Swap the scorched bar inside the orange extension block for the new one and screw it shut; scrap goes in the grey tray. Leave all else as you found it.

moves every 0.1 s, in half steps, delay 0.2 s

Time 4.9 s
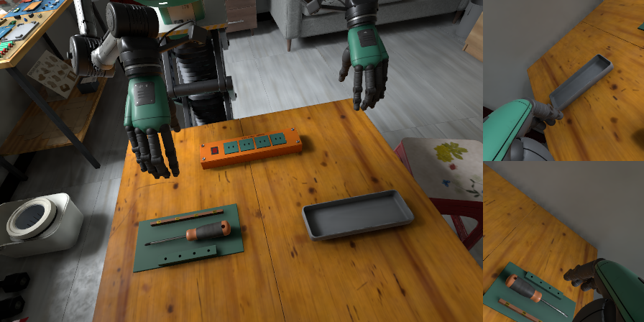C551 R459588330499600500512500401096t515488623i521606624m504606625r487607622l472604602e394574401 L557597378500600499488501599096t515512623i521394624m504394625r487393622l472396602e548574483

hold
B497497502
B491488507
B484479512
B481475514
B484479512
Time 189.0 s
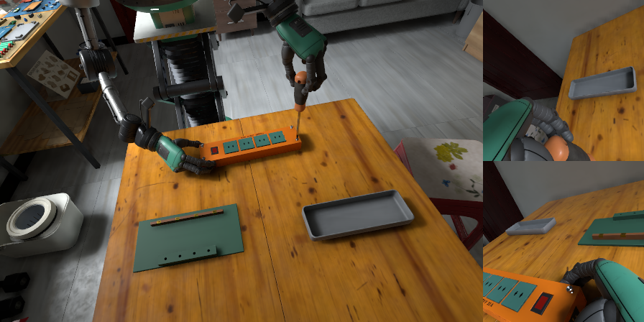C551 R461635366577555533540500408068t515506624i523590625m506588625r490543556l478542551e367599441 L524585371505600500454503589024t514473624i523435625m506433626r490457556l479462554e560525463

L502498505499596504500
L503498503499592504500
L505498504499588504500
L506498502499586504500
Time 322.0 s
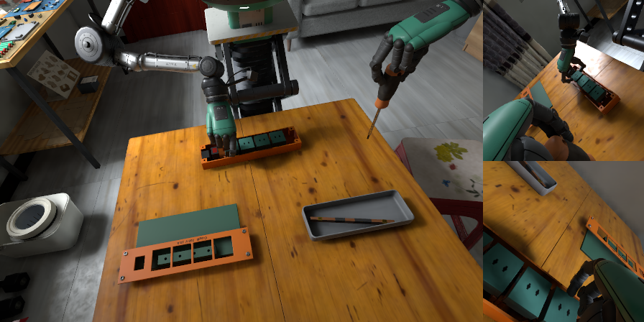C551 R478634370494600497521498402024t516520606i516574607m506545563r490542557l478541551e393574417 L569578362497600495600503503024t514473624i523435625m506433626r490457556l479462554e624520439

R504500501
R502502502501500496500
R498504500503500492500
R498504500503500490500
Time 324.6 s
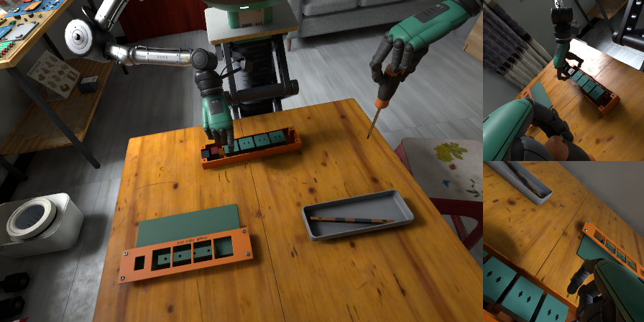C551 R479625370501600501521501402032t516514609i516579609m506544569r490541560l479539555e389569415 L569578362497600495600503503024t514473624i523435625m506433626r490457556l479462554e624520439

Rm500500504r500499504l500500502
Rm500500502r500500502l501500502
R500500500m500500501l501500502
Rt500500501i500501502m500500501r500500501
Rt501496508i500507510m499501512
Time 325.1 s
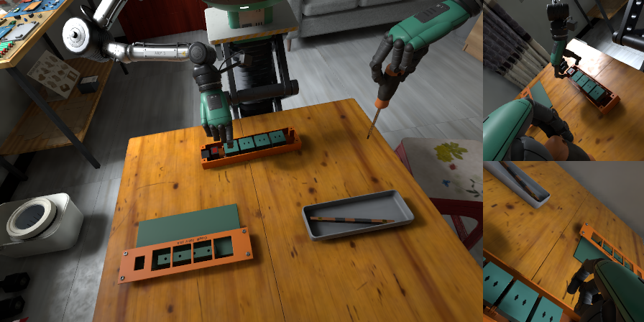C551 R478624370501600502521501402032t516514609i516579609m506543574r490540566l479539558e389568415 L569578362497600495600503503024t514473624i523435625m506433626r490457556l479462554e624520439

Rt502488514i502517515m499514535
Rt499480513i505520512m499537546
Rt499481506i507516505m501557535l500500501
Rt499488501m501542514
Rt499494499i503503499m501526501
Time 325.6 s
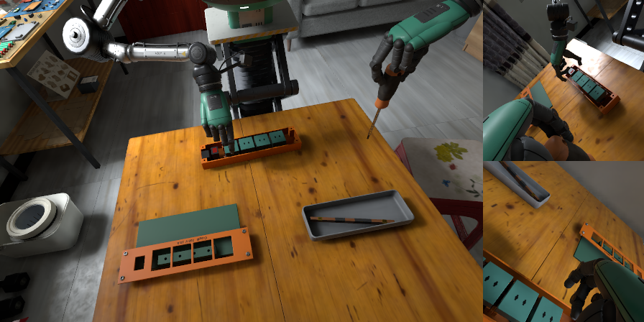C551 R478624370501600502521501402072t516497624i519601625m505568619r490540566l479539558e389569415 L569578362497600495600503503024t514473624i523435625m506433626r490457556l479462554e624520439

Rt499497499m501511499
Ri501501500
Rt500499500m500502500
hold
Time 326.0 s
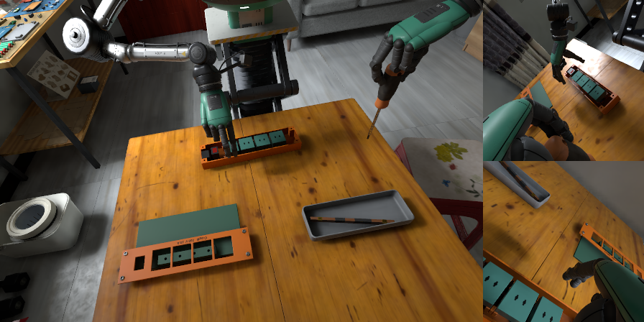C551 R478624370501600502521501402096t515488623i524606624m506606625r490540566l478539559e389569415 L569578362497600495600503503024t514473624i523435625m506433626r490457556l479462554e624520439

R500500498t500506501i500495501m500498500
R496500484t500510501i500490501m500492500
R489498465t500505501i500496501m500499500
R482498442t500508502i500497501m500496501r500500499
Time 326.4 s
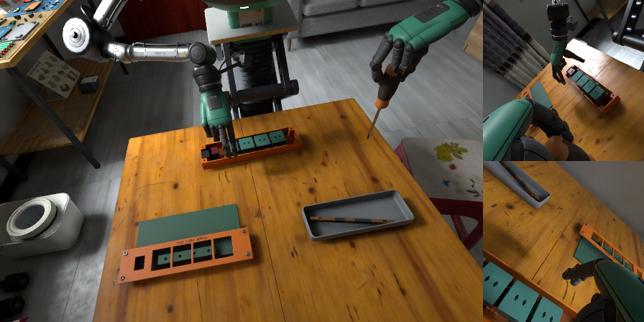C551 R478624369501600502521501402093t515494624i524600625m506603625r490540566l478539559e389568415 L569578362497600495600503503024t514473624i523435625m506433626r490457556l479462554e624520439

R478498424t500503500i500497500m500496500r501500500
R472498409498502500500r501500500
R471498403m500496500r500500501
R471498399498502500500t500503500i500499500r499500500e510492470
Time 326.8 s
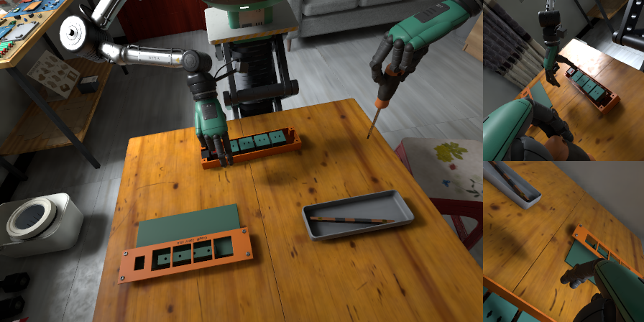C551 R474624354501600502520501402082t515499625i524595626m506598625r491540566l479539559e389566411 L569578362497600495600503503024t514473624i523435625m506433626r490457556l479462554e624520439

R471496399498502500500t500499500i500500499m500498500e512492468
R471498399t500499500i500500499
R471498399498502500500i500501500
R471498399
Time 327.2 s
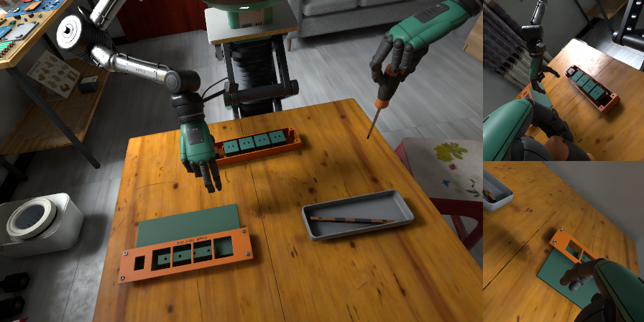C551 R469624336501600501519501402081t515499624i524595625m506596625r490540566l479539559e392565405 L569579362497600495600503503024t514473624i523435625m506433626r490457556l479462554e624520439

R469498399498502500500
R469498399
R471498401496502501500
R474502407
